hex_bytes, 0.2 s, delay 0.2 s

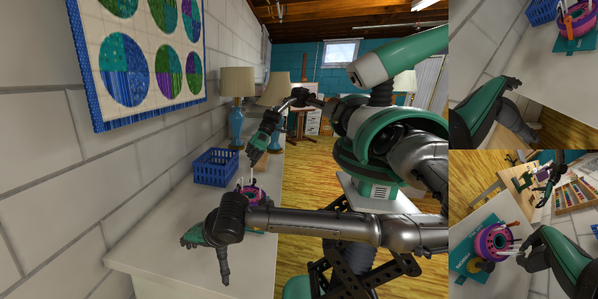R 117 346 789, -37 92 9, -29 -2 -96, 1, tips 15 35 124, 16 57 125, 7 45 62, -10 42 56, -22 42 51. L -36 412 371, -1 100 -1, 56 -1 -83, 96, tips 15 17 120, 21 -111 122, 4 -112 123, -12 -112 118, -28 -109 99. Base. Camera 548, 0 34 94, 100 1 0

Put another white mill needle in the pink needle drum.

805806814800800800FFF800800800800800800800800800800800800800800800800800800800800800000800800800800800800800800800800800800800800800800800800
